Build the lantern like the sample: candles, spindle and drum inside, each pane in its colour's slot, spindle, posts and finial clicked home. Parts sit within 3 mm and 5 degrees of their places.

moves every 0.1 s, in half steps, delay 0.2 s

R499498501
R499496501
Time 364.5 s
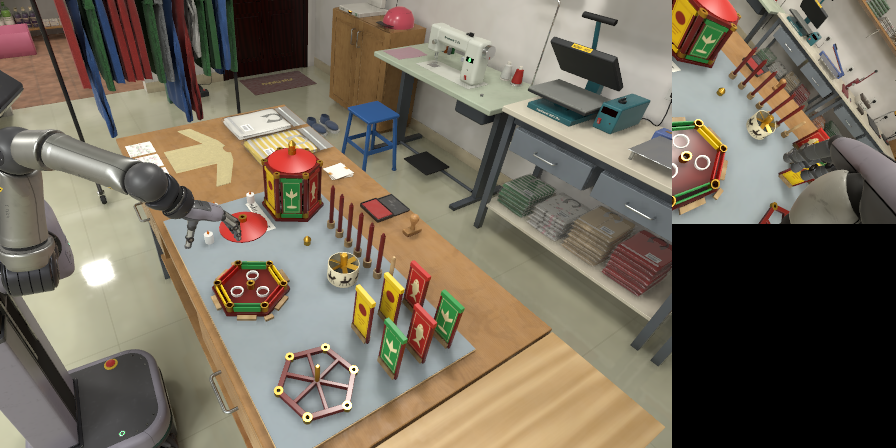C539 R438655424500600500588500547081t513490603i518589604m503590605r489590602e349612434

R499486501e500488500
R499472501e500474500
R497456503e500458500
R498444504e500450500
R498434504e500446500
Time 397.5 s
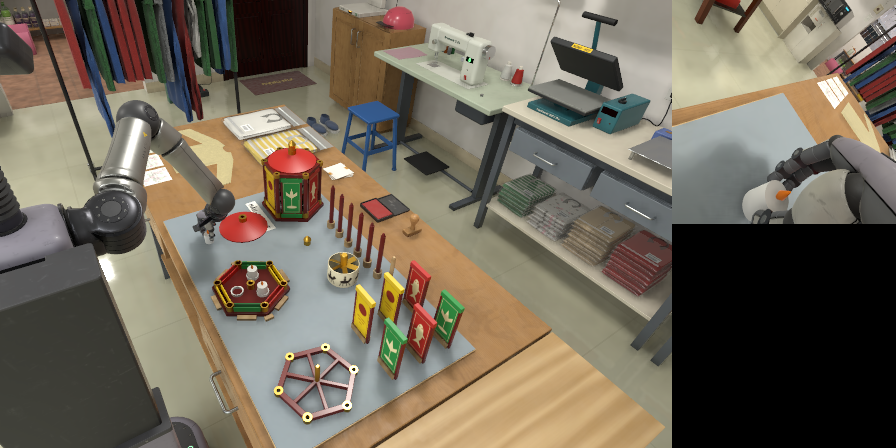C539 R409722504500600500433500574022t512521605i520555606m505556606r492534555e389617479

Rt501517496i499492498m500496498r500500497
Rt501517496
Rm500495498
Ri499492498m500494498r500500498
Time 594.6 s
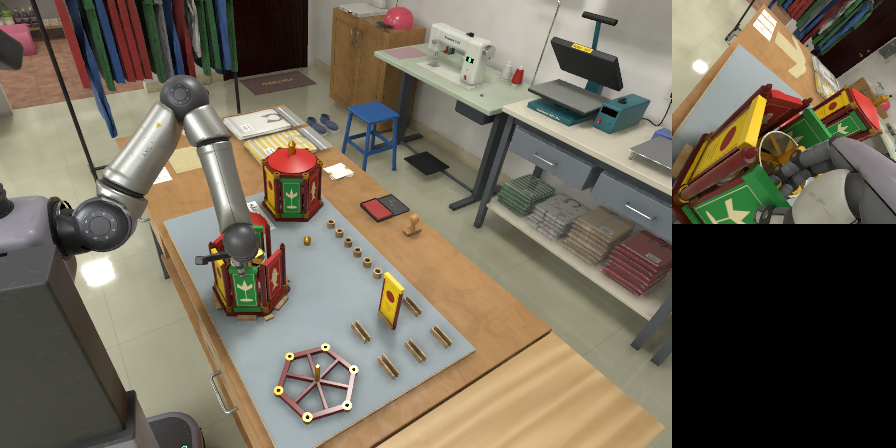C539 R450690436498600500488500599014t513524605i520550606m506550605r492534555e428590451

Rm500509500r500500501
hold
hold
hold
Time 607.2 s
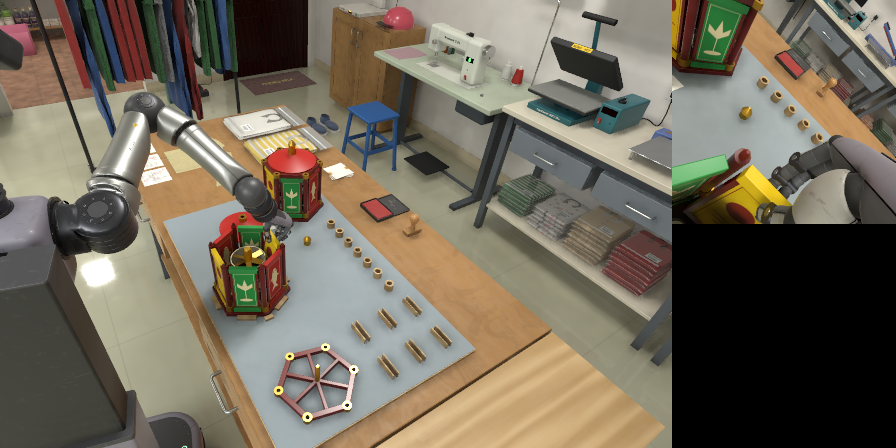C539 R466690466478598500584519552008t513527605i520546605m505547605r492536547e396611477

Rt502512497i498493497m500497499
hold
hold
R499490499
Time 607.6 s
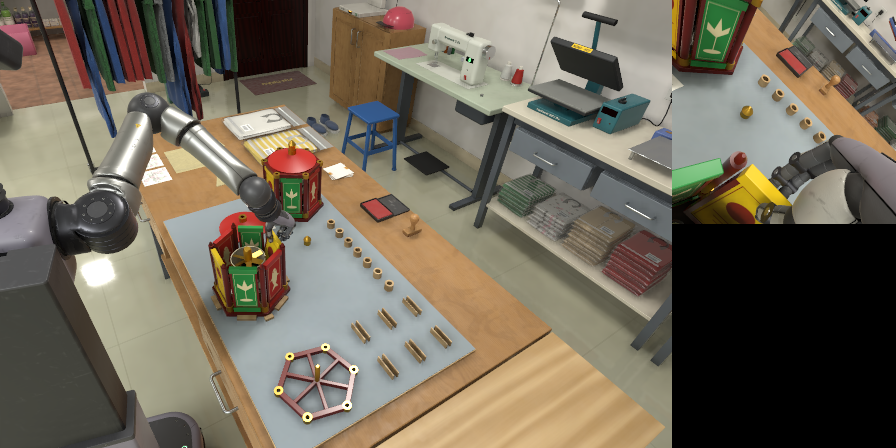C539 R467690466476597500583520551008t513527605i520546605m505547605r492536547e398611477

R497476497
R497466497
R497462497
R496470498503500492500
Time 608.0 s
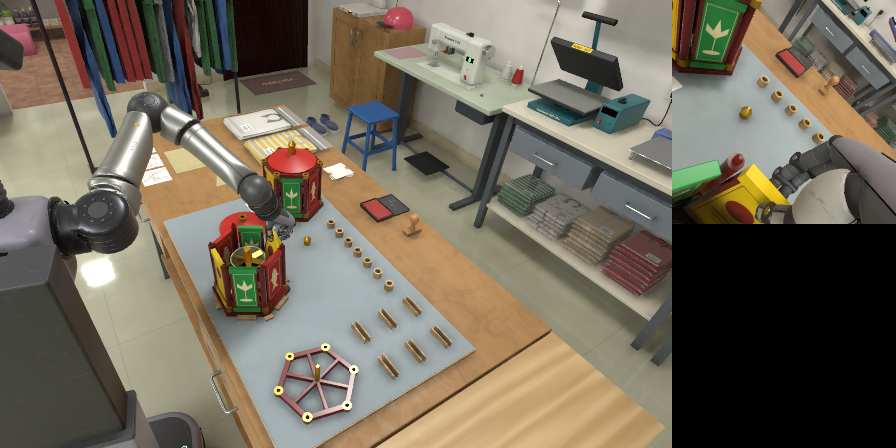C539 R467689466476597500583520551008t513527605i519547605m506548605r492536547e397610477

R496480498505500482500
R494488497507500475500
R492492497508500471500
R493496496508500473500
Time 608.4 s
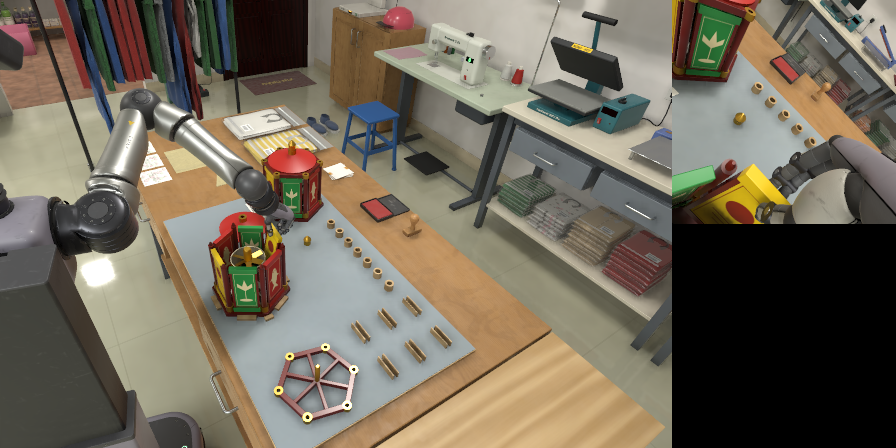C539 R467685466482598501584515552008t513527605i519547605m506548605r492536547e394608476

R494496497507500475500
hold
R497498497
Rm499495497
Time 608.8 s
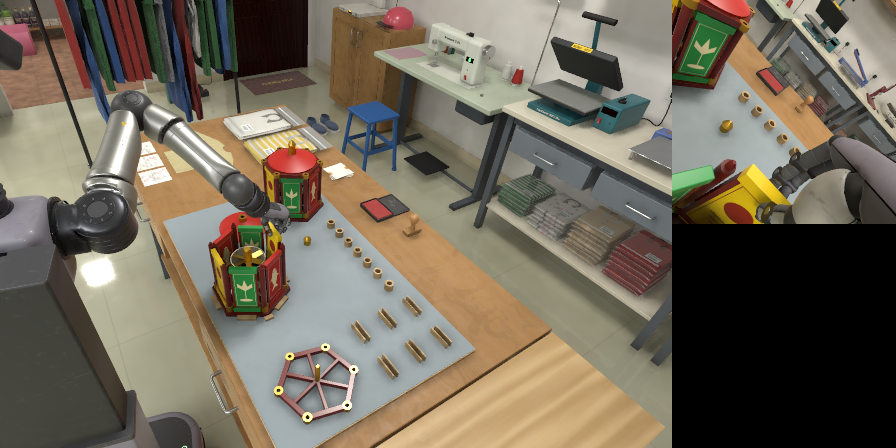C539 R466684466496600505585501552008t513527605i519547605m506548606r492536547e389610477

hold
R499498499
hold
hold
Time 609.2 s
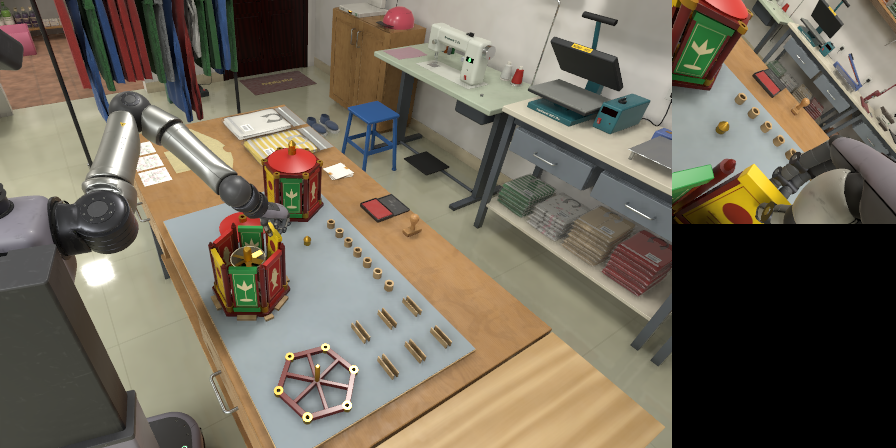C539 R466684465498600506585498552008t513527605i519547605m505548605r492536547e388611477

R497496500499500496500
R497496500499502493500
R496496498499502493500
R496496498499502493500i499493497m500497499
hold
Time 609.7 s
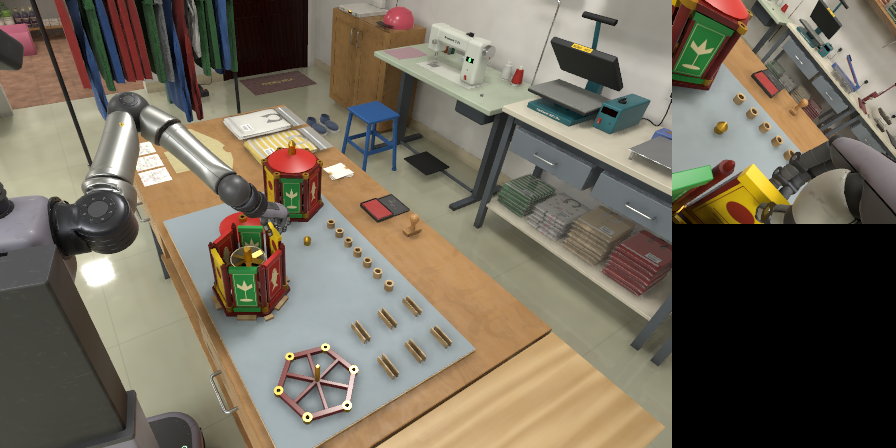C539 R466684466500600505586497552008t513527605i519547605m505547605r492536547e387611477

R497496500499500496500
hold
R497498500
hold
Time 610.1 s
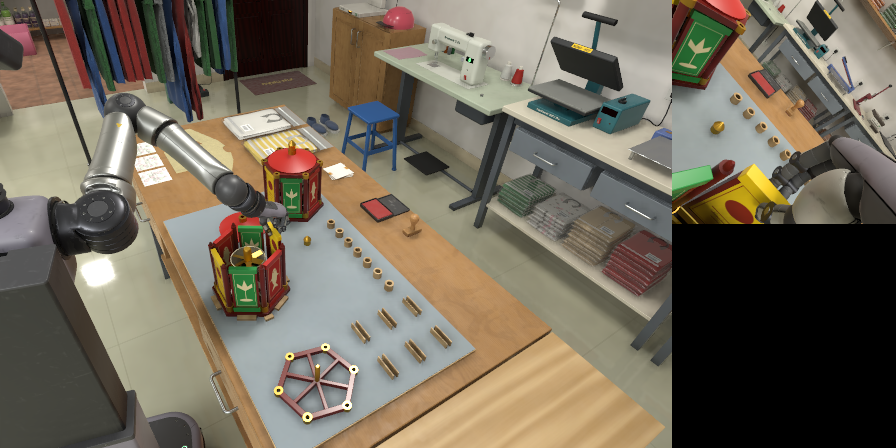C539 R466683466503600504586495551008t513527605i520547605m505548605r492536547e385612477

hold
R499500499499500501500
R499500499497500503500
R500500500496500507500
R500500500496500507500
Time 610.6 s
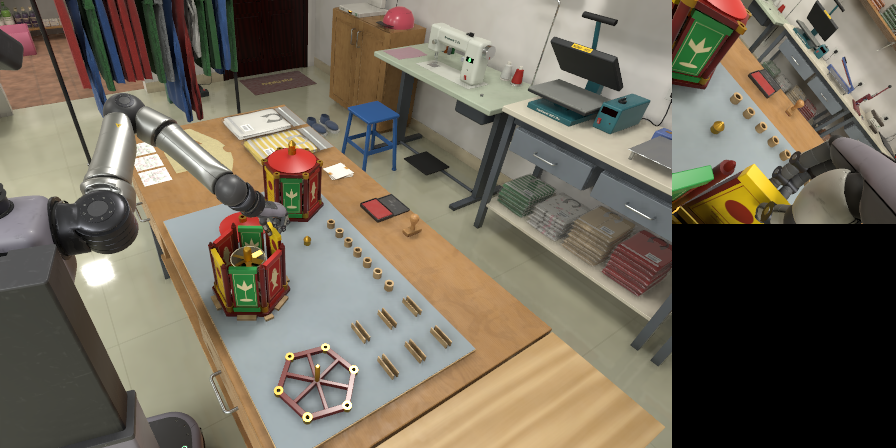C539 R466683466503600504586495551008t513527605i520547605m505548605r492536547e384612477

R501500499496500507500
R500500497497498506500
R499498499
Rt501511496
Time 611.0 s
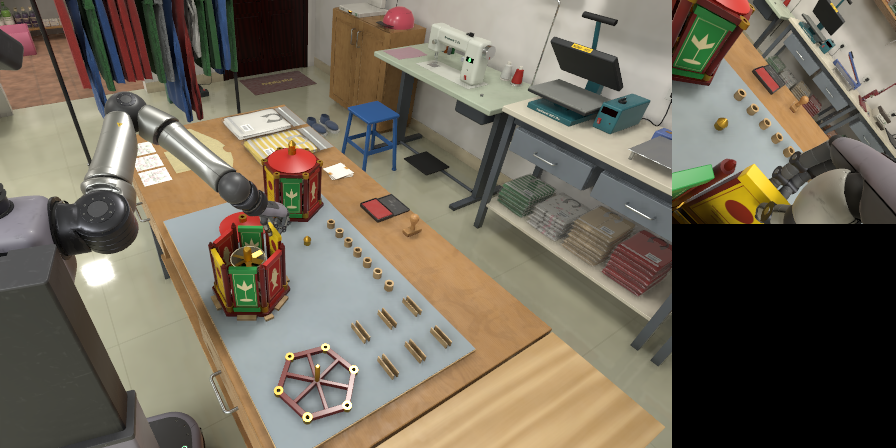C539 R466684466499600501586500551008t513527605i520547605m505548605r492536547e385611477

hold
hold
R499506499
R499512499
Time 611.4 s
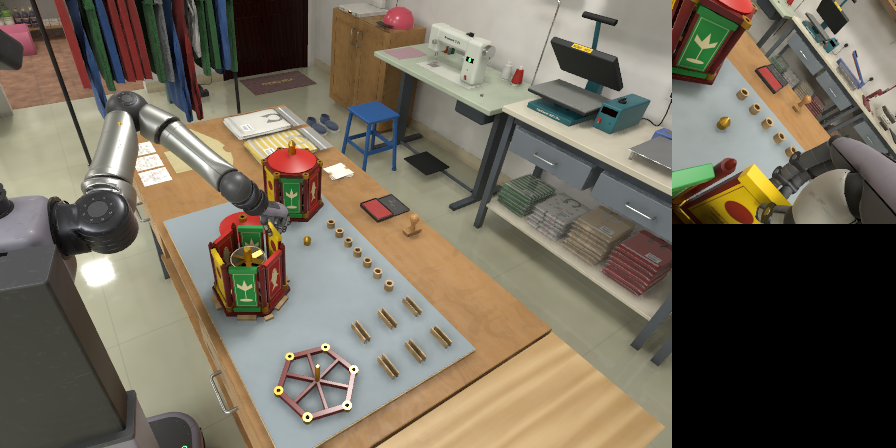C539 R466684466498600501585501552008t513527604i520547605m505548605r492536547e386610477

R499520499
R499522499e505520509
R499522499e505522509
R499522499
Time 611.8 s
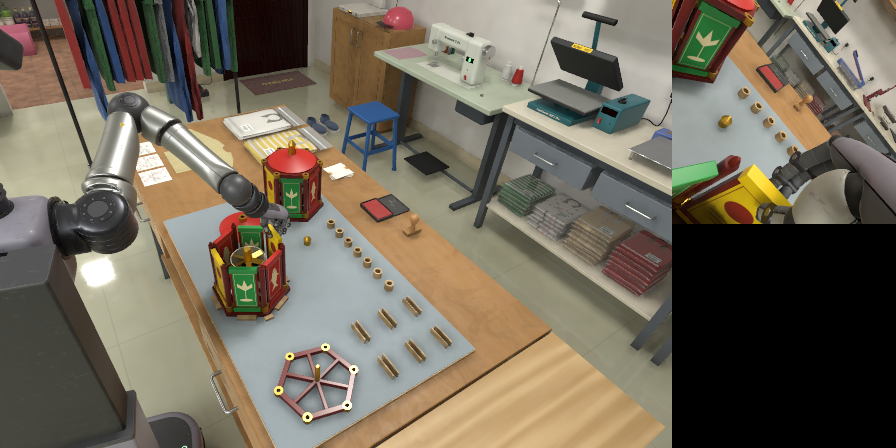C539 R466686466498600501585501552008t513527604i520547605m505548605r492536547e387611477

hold
hold
hold
R497502497
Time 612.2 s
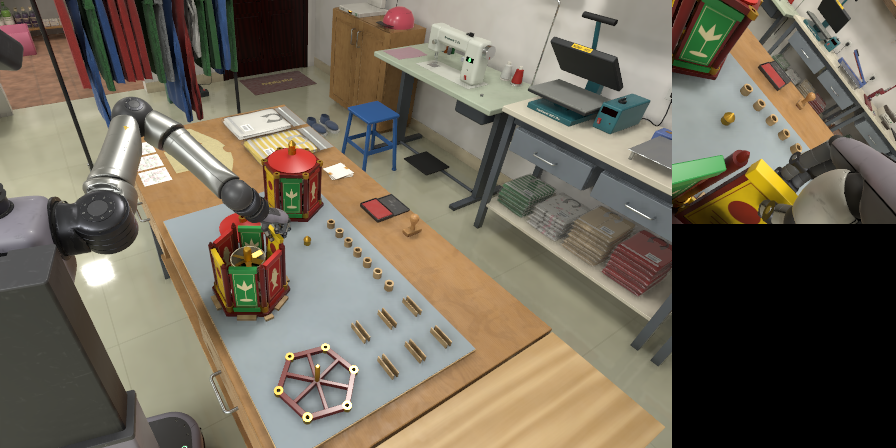C539 R467689466498600501585501552004t513530603i519545604m505547605r492536547e388614479

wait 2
R499496499
R499490499t500508498m500496498
R499486499
R499484499
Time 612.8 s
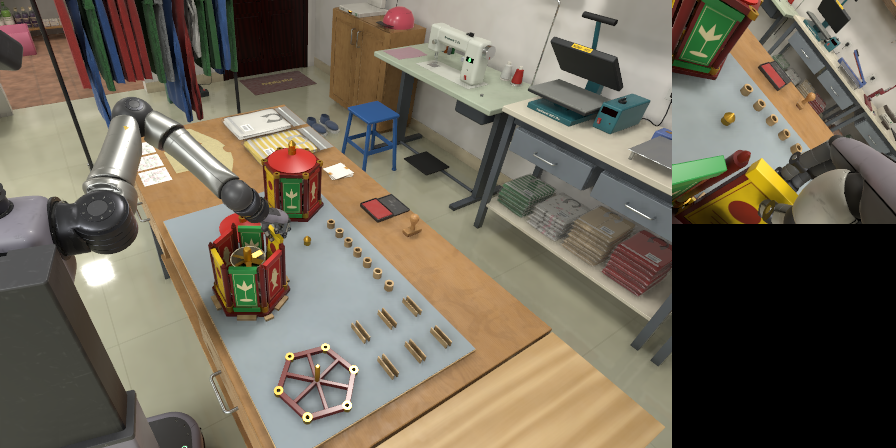C539 R466689466498600501585501552004t513530603i519545604m505547605r492536547e388614479

R494488497502500496500
R493492496503500494500
R493496496503500494500
hold
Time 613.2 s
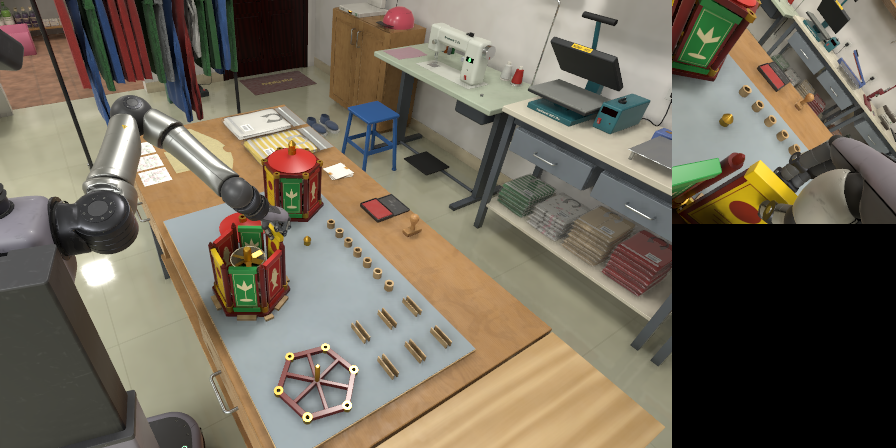C539 R467687466499600501585501552004t512529604i519545604m505547605r492536547e387613478

hold
hold
hold
R499498501501506499500
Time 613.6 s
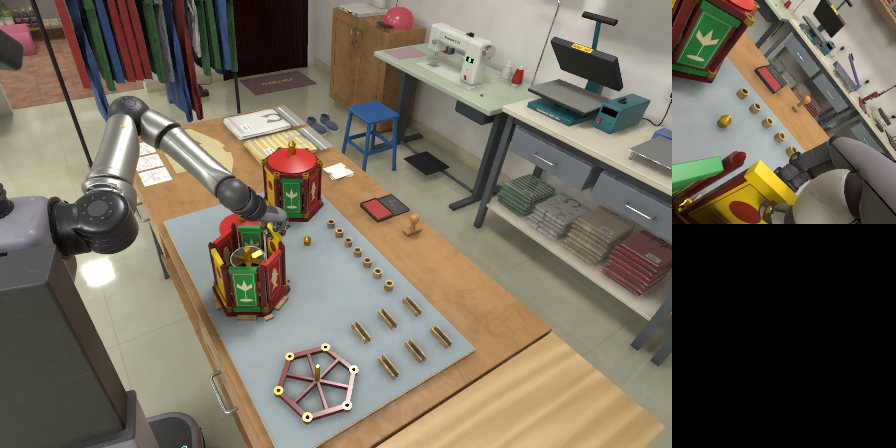C539 R466687465501600502585498552004t512529604i519545604m505547605r492536547e386614478

R499498501503510497500
R499496501503512497500
R499496501503512497500
R499496501504510499500
hold
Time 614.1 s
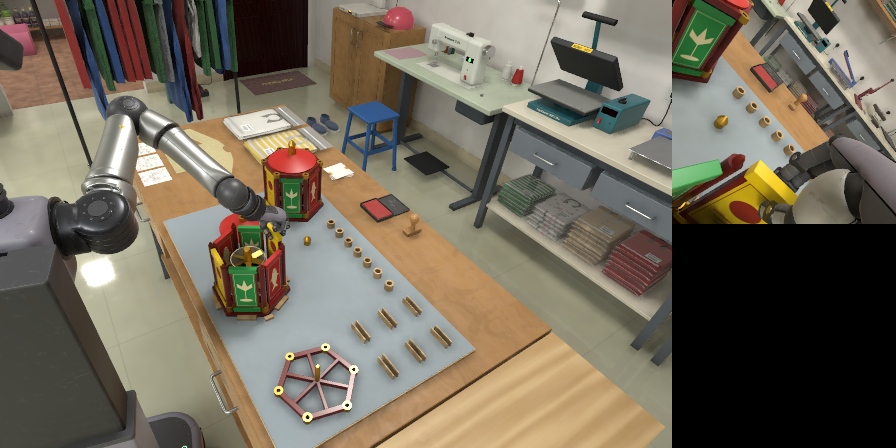C539 R466687466502600503587497549004t512529604i519545604m505547605r492536547e385614478

hold
hold
hold
R500498500
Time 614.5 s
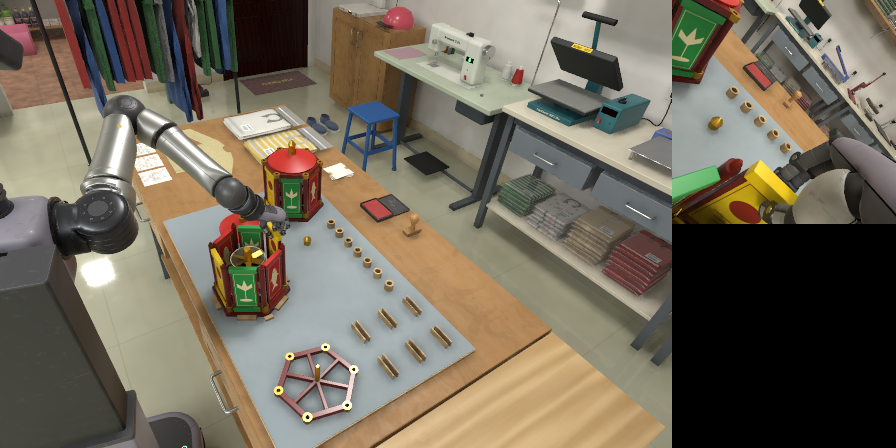C539 R466687466503600505589495545004t512529604i519545604m505547605r492536547e384613478

R500500500
hold
R499504499
R499508499
R499512499
R499512499
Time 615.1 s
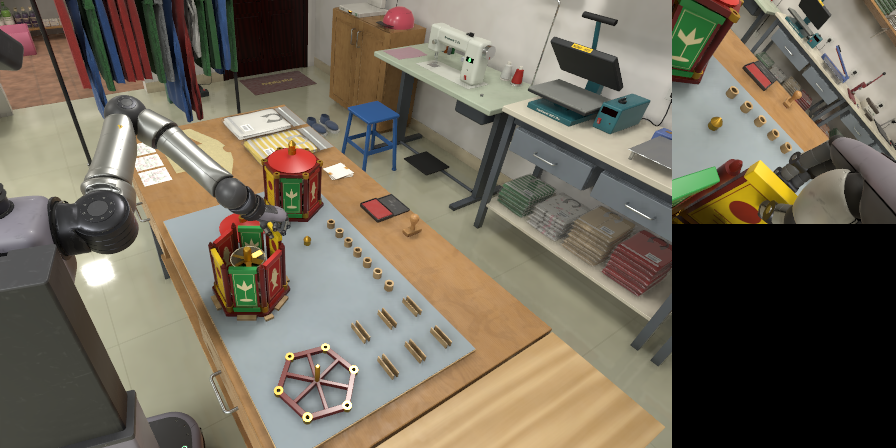C539 R466687466503600505589495545004t512529604i519545604m505547605r492536547e384613478

hold
hold
hold
R499500501
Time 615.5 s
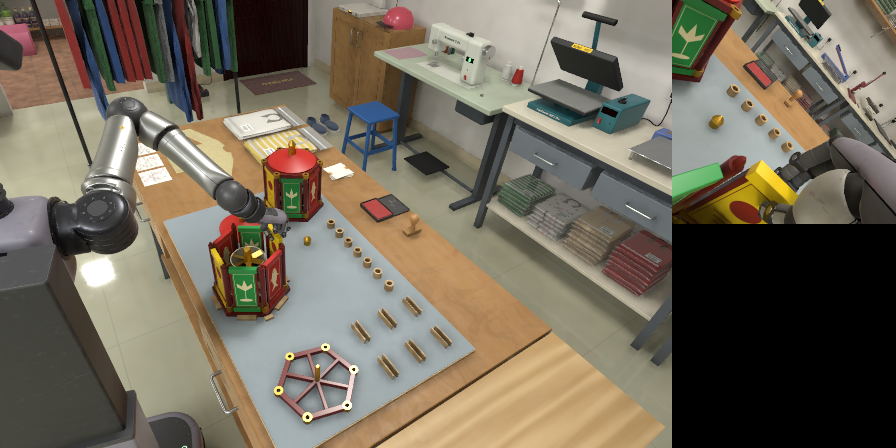C539 R467689466503600505589495545004t512529604i519545604m505547605r492536547e385614478

R497496500
hold
hold
R496500498
R496502498t503509498i500496499
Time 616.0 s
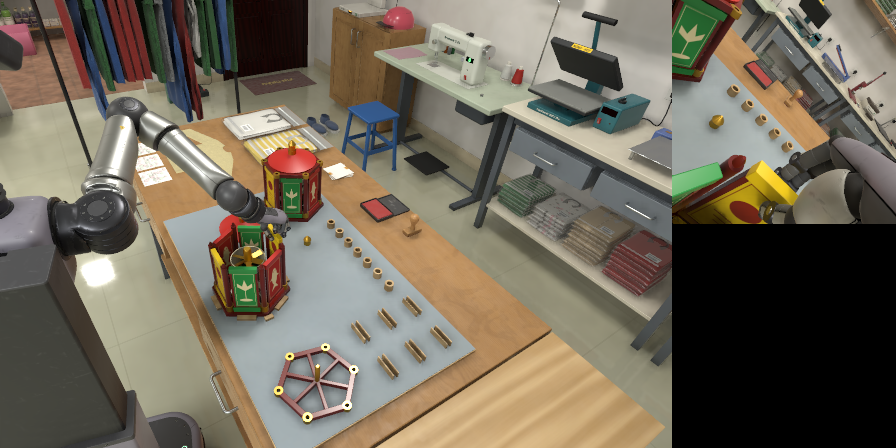C539 R466688466503600505589496545004t512529604i519545604m505547605r492536547e385614478

R499506499
R499508499
hold
hold
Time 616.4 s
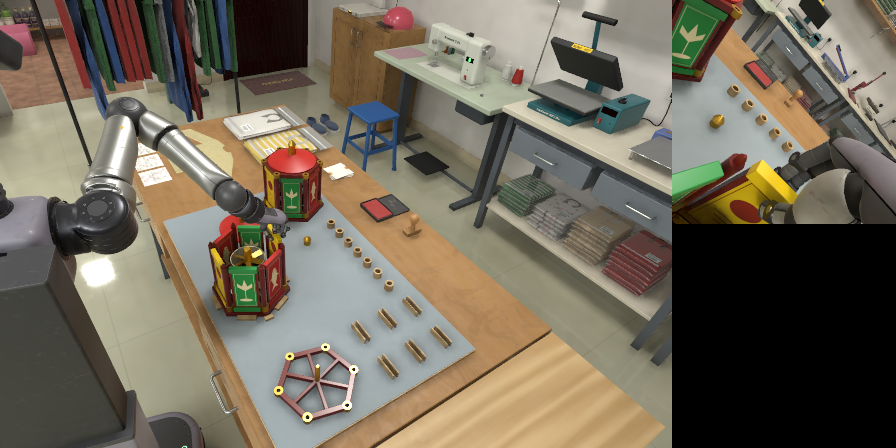C539 R466689466503600505589495545004t513530604i520545605m505547605r492536547e384614478

hold
hold
R497498500
R497494500
R499494501497500497500
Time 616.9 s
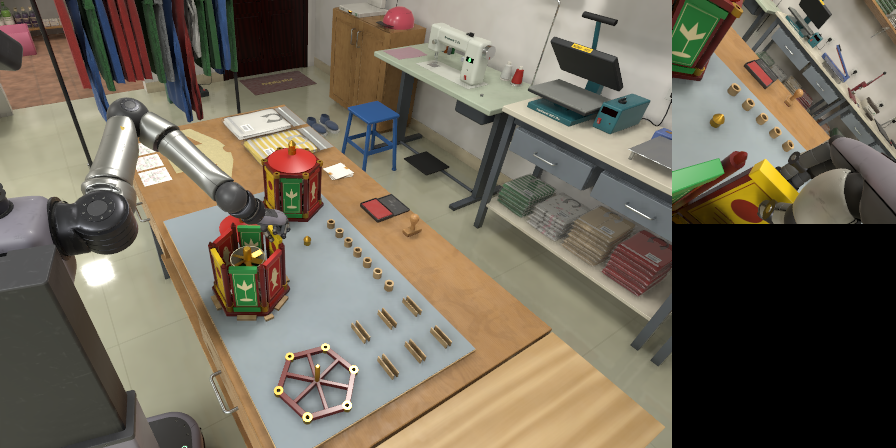C539 R466689466503600505589495545004t513530604i520545605m505547605r492536547e385615478

R499494501494500497500
R497496500494500497500
hold
R497498500499500499500
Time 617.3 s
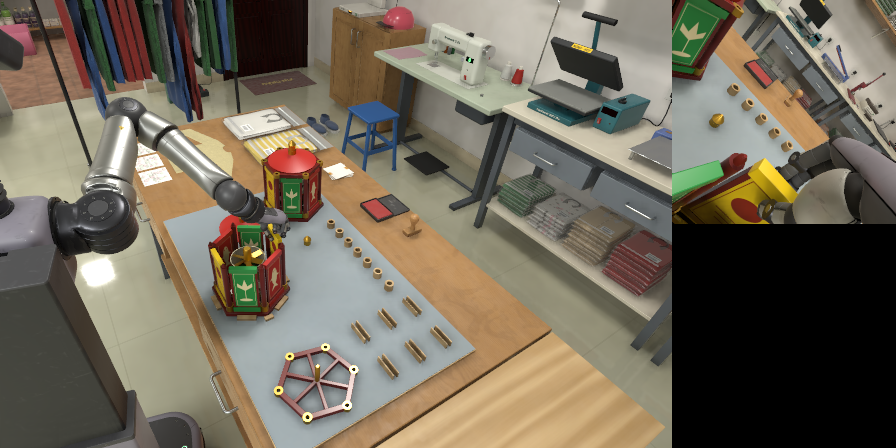C539 R466689466504600503589495545004t513529604i520546605m505547605r492536547e384615478

hold
hold
R499498499
R497498497500498500500
R496498496500492500500e501510504
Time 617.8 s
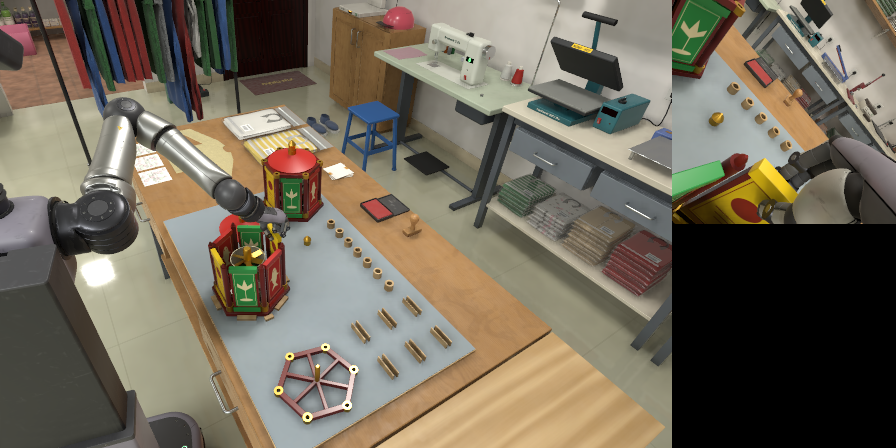C539 R466689466504600502589495545004t513529604i520546605m505547605r492536547e383615478

hold
hold
R497498500500496500500
hold
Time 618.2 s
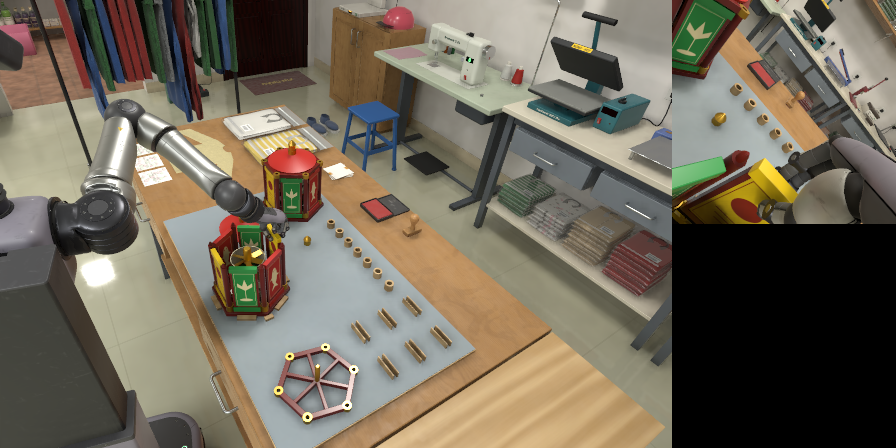C539 R466689466504600502588495548004t513529604i520546605m505547605r492536547e383616478

hold
R499498499
Rt501509497i498495498m500497499
R499500499
R499504499501502499500t501510497i498493498m499496499
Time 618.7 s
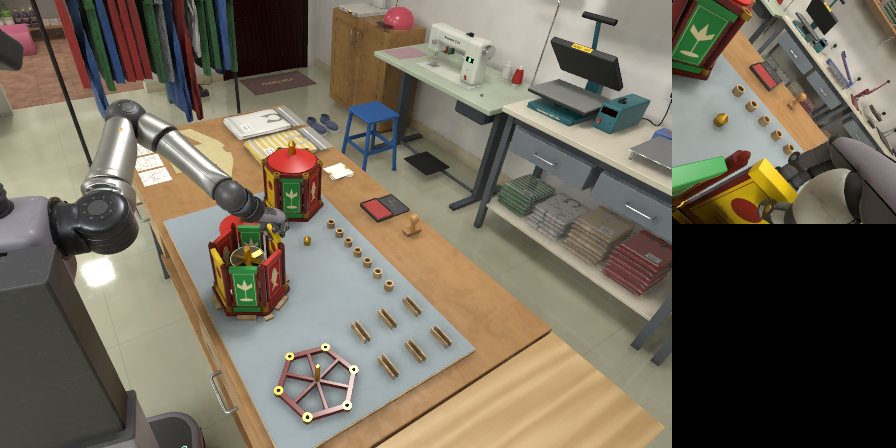C539 R466689466504600502587495549004t513529604i520546605m505547605r492536547e383616479

R499508499
R499508499
R499506499
hold
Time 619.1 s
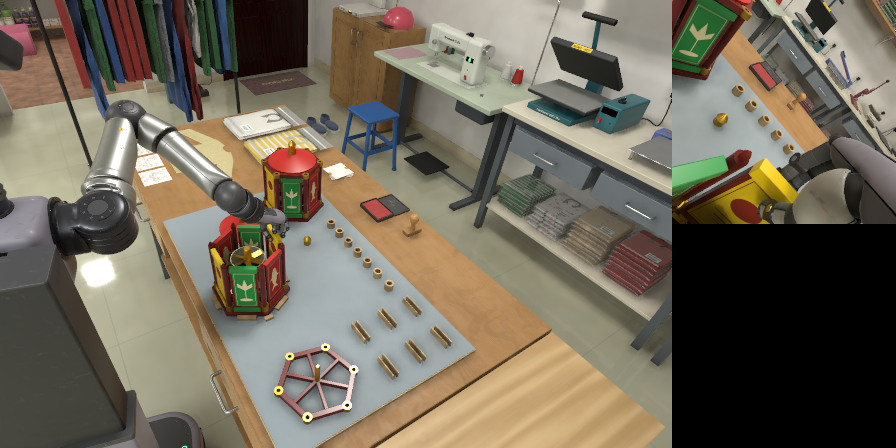C539 R466689466504600502587495548004t513530604i520545605m505547605r492536547e383617479

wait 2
R499498499
R499494499
hold
R497496500502500496500
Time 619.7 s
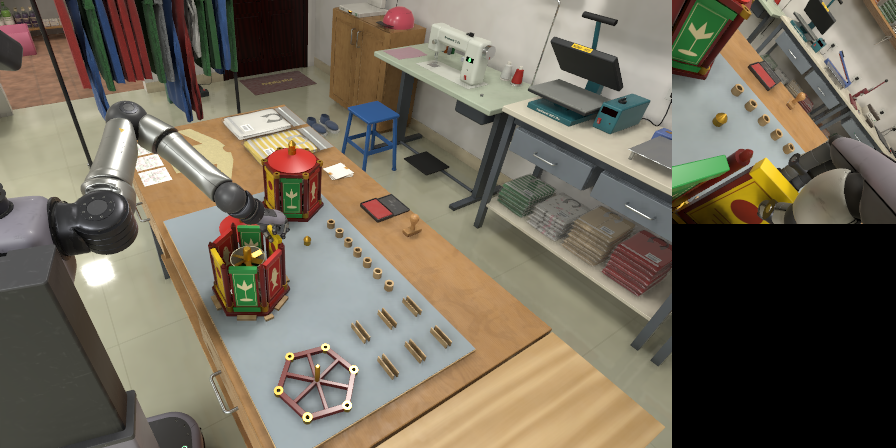C539 R466690466505600503587495548004t513529604i520545605m504546605r492536547e384617479

hold
hold
hold
R499498499
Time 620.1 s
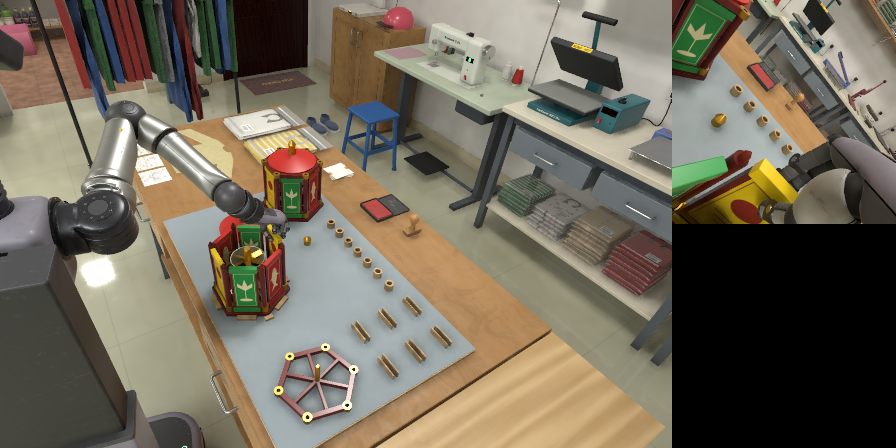C539 R466689466506600503587493548004t513529604i520545605m504547605r492536547e383617479

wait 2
R499500499
R499502499
R499506499
R499508499
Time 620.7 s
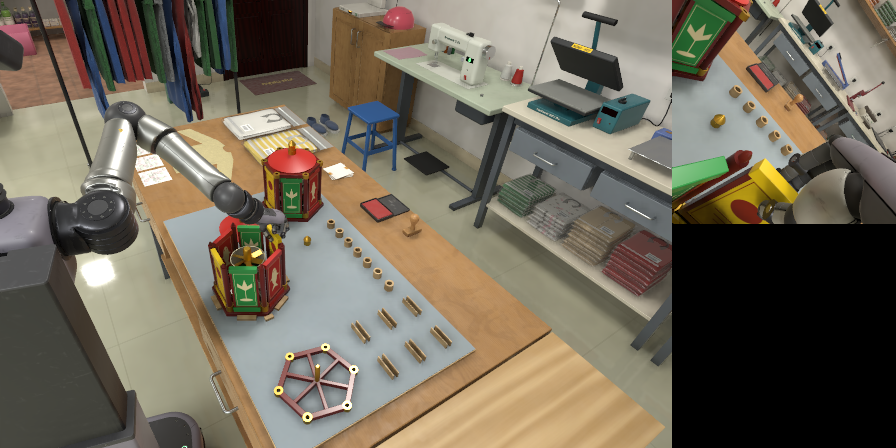C539 R466689466506600503587493548004t513529604i520545605m504547605r492536547e383617479

hold
hold
hold
hold
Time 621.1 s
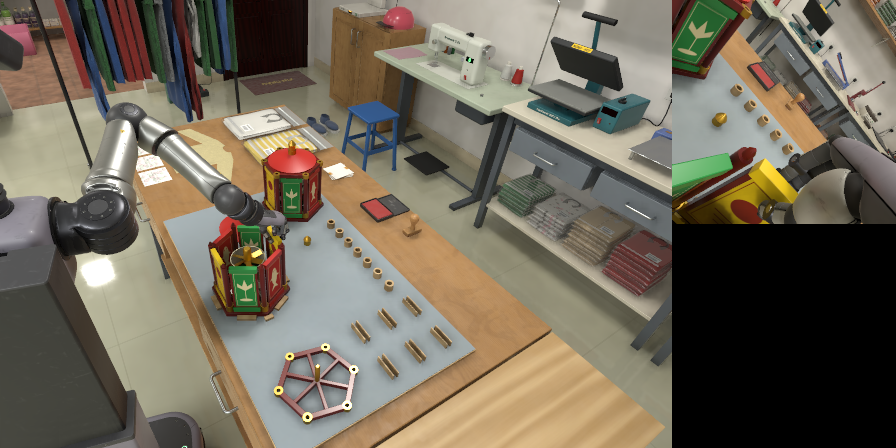C539 R466691466506600503587493548004t513529604i520545605m504547605r492536547e383618479

R499504499
R499510499
R499514499
R499514499
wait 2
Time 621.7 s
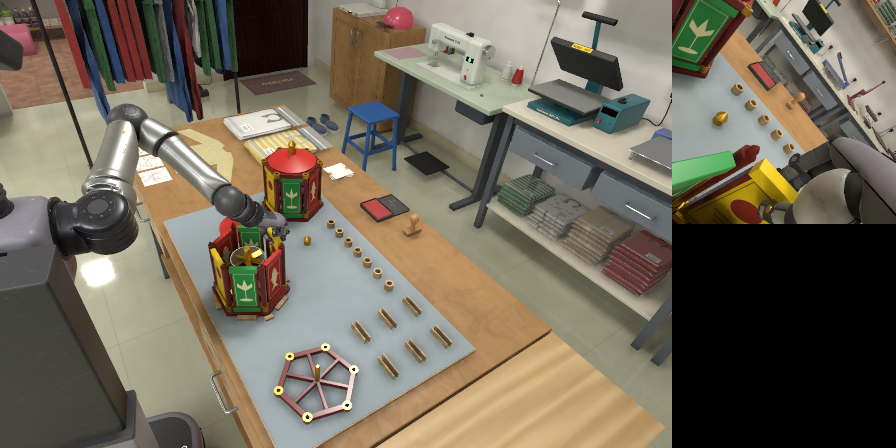C539 R466692466506600503587493548004t513529604i520545605m504547605r492536547e383619480

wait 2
Rt500505498i499496498m500498499
Rt500501500i500499500m500499500
Rt500499500i500502500m500502500
Rt500498500i500503500m500503500
Rt500496500i500504500m500505500
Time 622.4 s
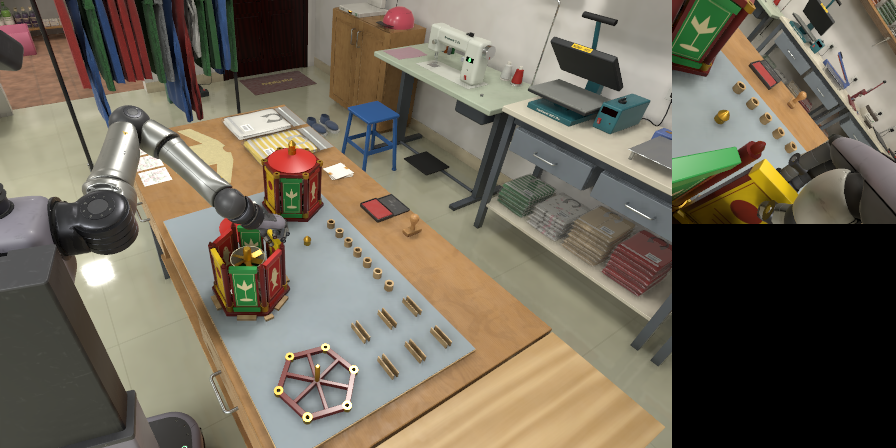C539 R466693466506600503587493548006t512528605i520546606m504547605r492536547e384620480

Rt500492500i500511500m500508500r500499502
Rt500487500i500516500m500514500r500499504
Rt500490500r500499504
Rm501508500r500499505
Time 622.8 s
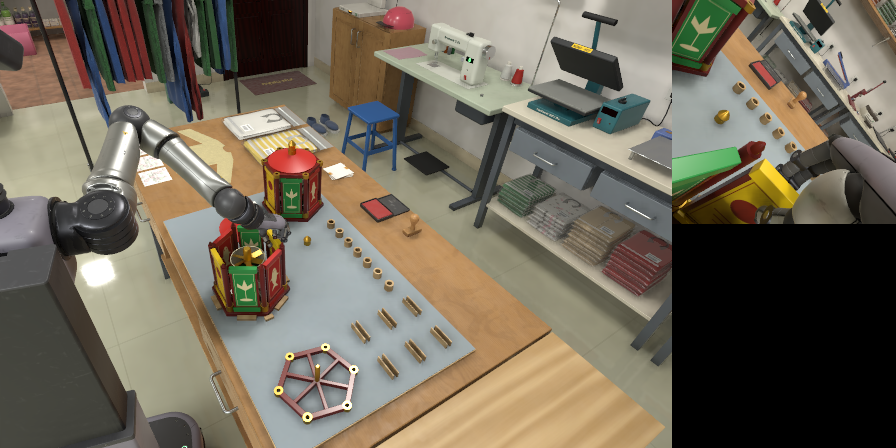C539 R466693466506600503587493548018t512523605i520553606m505553605r492535548e384620480

Rr500499505
hold
hold
Rr500500501
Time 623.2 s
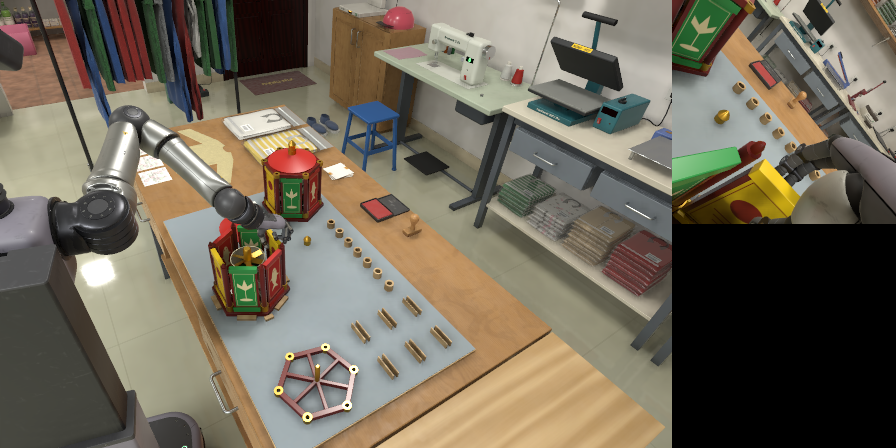C539 R466693466506600503587493548036t512515605i520564605m505563605r492534554e384620480

hold
hold
hold
hold
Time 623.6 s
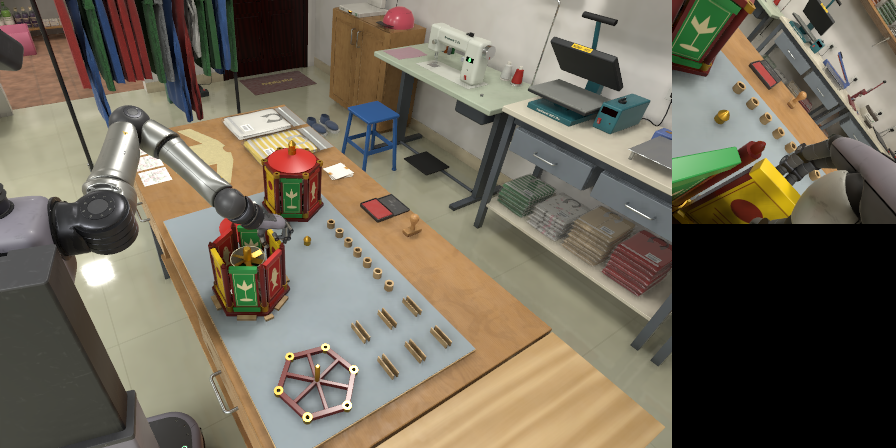C539 R466693466506600503587493548037t512515605i520564605m505563605r492534555e384620480

hold
hold
R497482500
R499464499t501497500i500504500m500504500
R500438494t501492500i500508500m500508500e488456487
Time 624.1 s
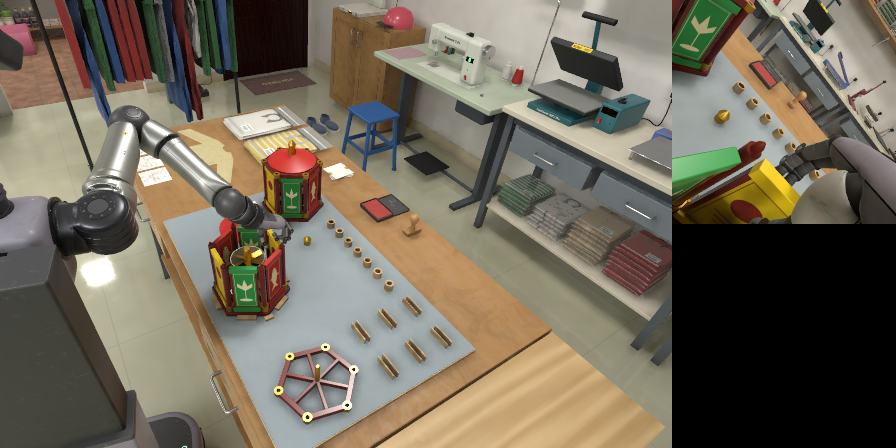C539 R466693466506600503587493548037t512515605i520564605m505563605r492534555e384620480

R505422485e492444483
R517424454499502501500t500495500e522450485
R531442419500506503500e561462492
R545472384498508504500
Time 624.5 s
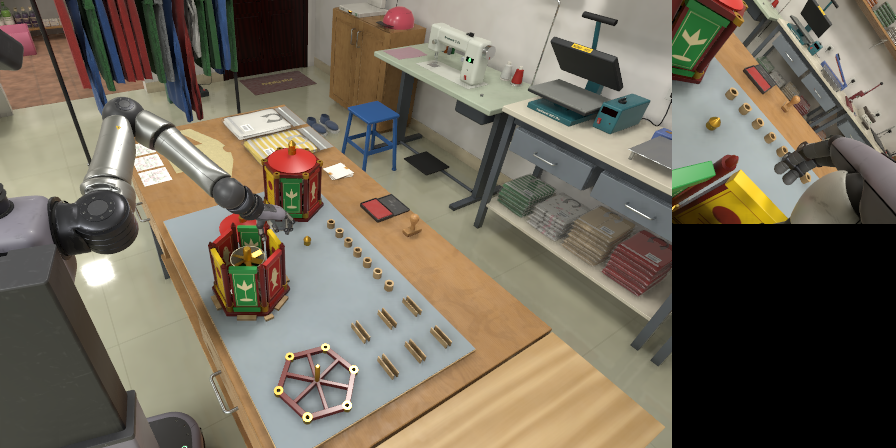C539 R467684465506600503587493548050t513508605i520571605m506570605r492534555e383614478

R556498363498510504500
R560518354498510504500
R562528349499510501500
R560536351499510501500
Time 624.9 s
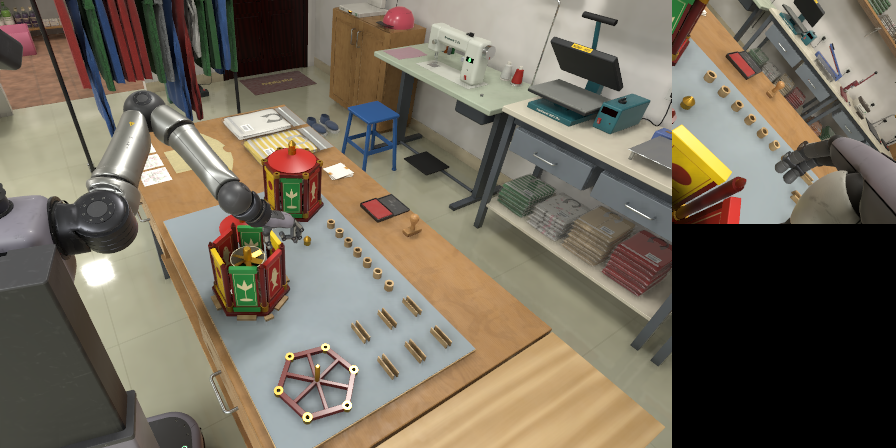C539 R474679447504600502589495544052t513507605i520571605m506571605r492534555e396610477

R559542349497510503500
R558548351498510504500
R559552352498510504500
R556560355497510503500
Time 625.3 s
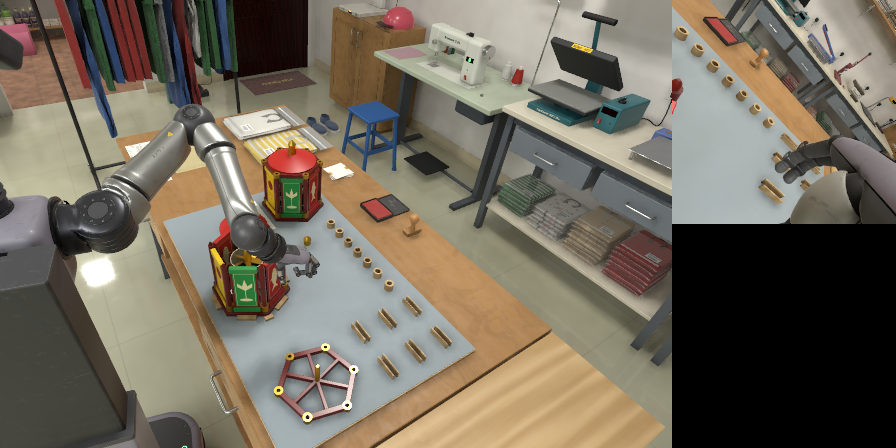C539 R484685424503600501592497540052t513507605i520572605m506571605r492534555e424613471

R554566359497508503500
R548576370499508501500
R544582385499508501500
R530580418
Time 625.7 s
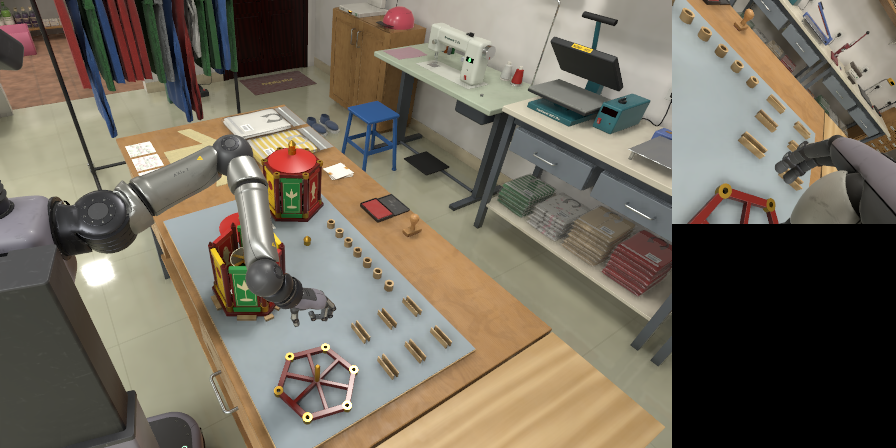C539 R494695401500600500594500535052t513507605i520572605m506571605r492534555e446623455

R519568450
R506544478
hold
hold
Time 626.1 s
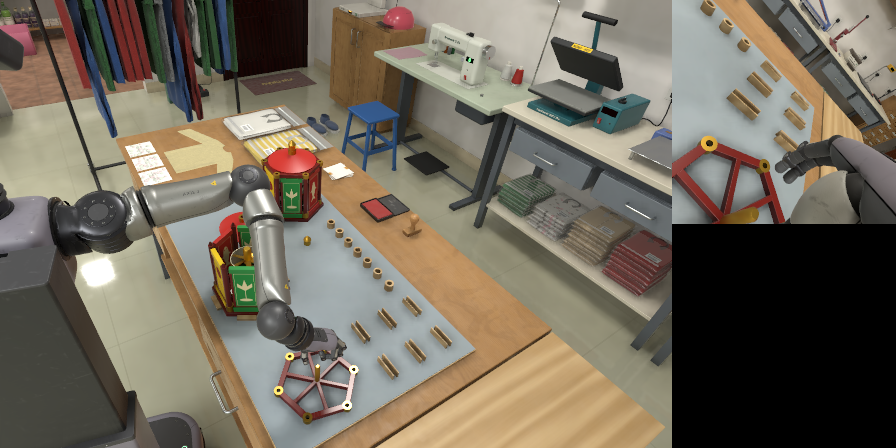C539 R499708387499600500595500533052t513507605i520572605m505571605r492534555e456632441

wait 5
R497496503
hold
hold
hold
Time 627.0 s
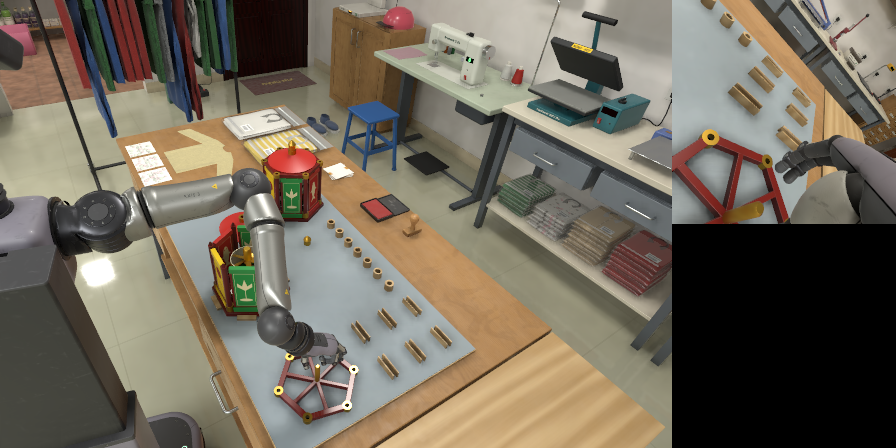C539 R499709387500600500595500532052t513507605i520572605m506571605r492534555e457633439

R499520501500502500500
R500544500
R500572500
R500584500t500505500i500496500m500496500
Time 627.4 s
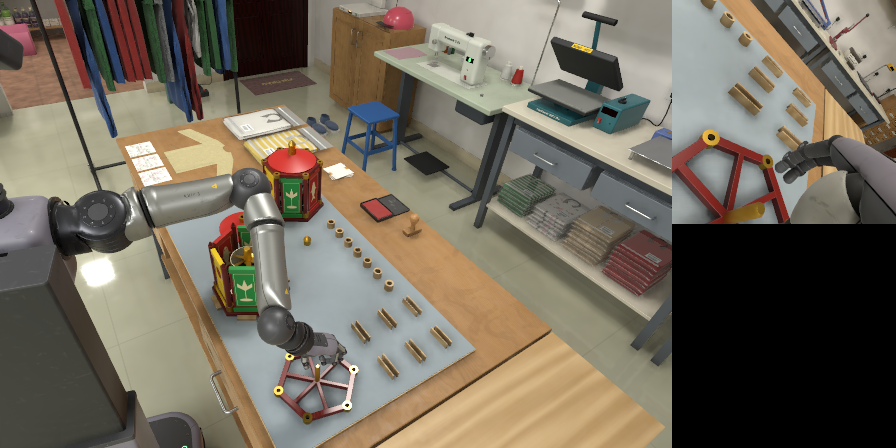C539 R499711387500600500595500532052t513507605i520572605m505571605r492534555e457633439

R497578500m500495500
R497560500t500505500i500495500m500495500
R496536501t500505500i500495500m500495500
Ri500495500m500495500
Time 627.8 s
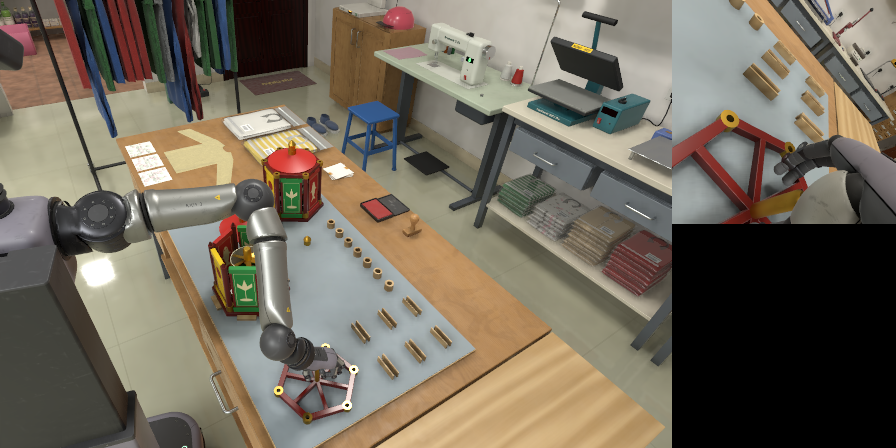C539 R499723387500600500595500532045t513511605i520568605m505568605r492534555e459637434

Rt500499500i500495500m500495500
Ri500495500m500495500
R499500501i500495500m500494500
Ri501500500m500494500
